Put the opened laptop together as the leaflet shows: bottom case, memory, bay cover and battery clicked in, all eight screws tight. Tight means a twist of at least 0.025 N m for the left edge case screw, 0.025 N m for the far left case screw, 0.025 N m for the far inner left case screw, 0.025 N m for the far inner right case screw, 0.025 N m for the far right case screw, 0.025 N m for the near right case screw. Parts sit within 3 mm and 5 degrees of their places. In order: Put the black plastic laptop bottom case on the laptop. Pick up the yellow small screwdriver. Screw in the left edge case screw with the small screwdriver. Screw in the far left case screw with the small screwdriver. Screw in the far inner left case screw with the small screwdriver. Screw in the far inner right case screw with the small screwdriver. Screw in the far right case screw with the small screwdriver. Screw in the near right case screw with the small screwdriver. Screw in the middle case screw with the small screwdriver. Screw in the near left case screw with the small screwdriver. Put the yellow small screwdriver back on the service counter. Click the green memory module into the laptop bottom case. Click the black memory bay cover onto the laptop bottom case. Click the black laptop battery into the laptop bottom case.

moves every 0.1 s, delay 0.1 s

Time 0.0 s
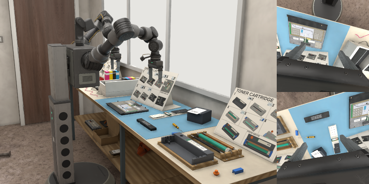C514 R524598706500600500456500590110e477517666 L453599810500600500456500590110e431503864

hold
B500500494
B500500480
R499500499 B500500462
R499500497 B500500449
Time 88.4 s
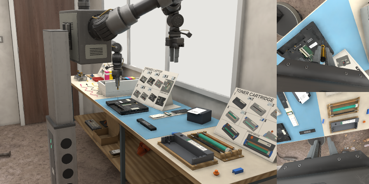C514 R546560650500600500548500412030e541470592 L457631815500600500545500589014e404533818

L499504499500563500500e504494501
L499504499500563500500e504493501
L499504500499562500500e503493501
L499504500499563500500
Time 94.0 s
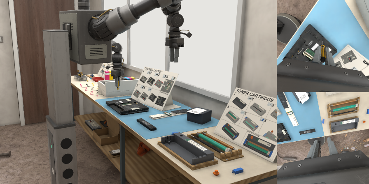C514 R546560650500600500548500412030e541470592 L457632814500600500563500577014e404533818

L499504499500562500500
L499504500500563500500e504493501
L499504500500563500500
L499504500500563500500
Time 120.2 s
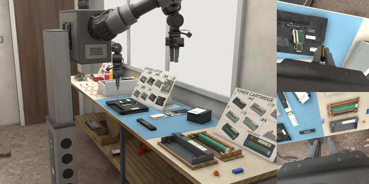C514 R546560650500600500548500412030e541470592 L457632815500600500472500596014e403536817

L500504499500563500500
L500504498501562500500
L500504499500562500500
L500504500499562500500
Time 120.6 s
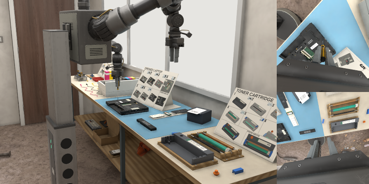C514 R546560650500600500548500412030e541470592 L457632814500600500555500584014e405533818

L499504501499562499500
L499504499500562499500e502493501
L499504499500563499500
L499504499500563500500
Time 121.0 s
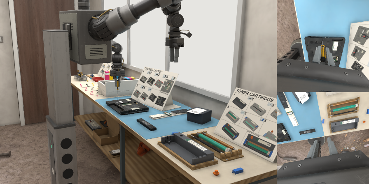C514 R546560650500600500548500412030e541470592 L457632815500600500599500514014e405531818

L499504501499563500500
L499504501499563500500
L500504501499563500500e504492501
L500504500500563500500
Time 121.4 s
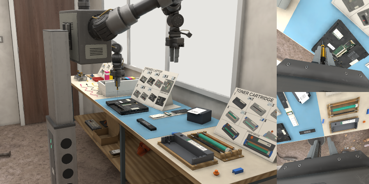C514 R546560650500600500548500412030e541470592 L457632815500600500575500434014e406529819

L500504500500562500500
L500504500500563500500
L500504501499562500500
L500504501499563500500
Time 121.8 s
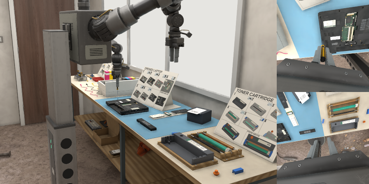C514 R546560650500600500548500412030e541470592 L457632815500600501500501400014e408526819

L500504501499563500500e505491500
L500504499500559500500e505491500
L500504499500538500500e505496499
L500504501499517500500
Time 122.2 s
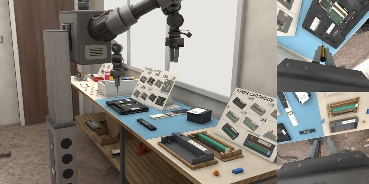C514 R546560650500600500548500412030e541470592 L457632815500600500425500433014e411523819

hold
hold
L499504500
L499503500
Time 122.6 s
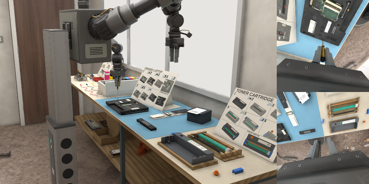C514 R546560650500600500548500412030e542470593 L457632815500600500417500445014e411522819

L499500500
L499499499500488500500
L499499499500465500500
L499499499500447500500
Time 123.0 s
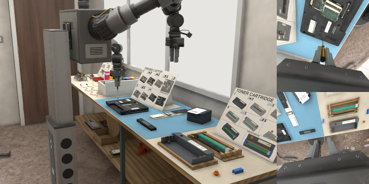C514 R546560650500600500548500412030e541470593 L457632815500600500420500440014e410522819

L500499499500440500500
L500499499500440500500e498506500
L500500500500439500500
L500500500500439500500
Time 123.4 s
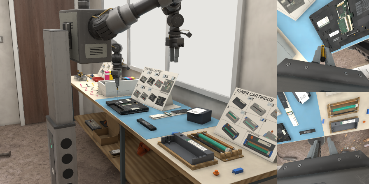C514 R546560650500600500548500412030e541470592 L457632815500600500485500401014e408525819

L500500499500438500500
L500500499500438500500
L500500499500438500500e497503500
L499500499500439500500
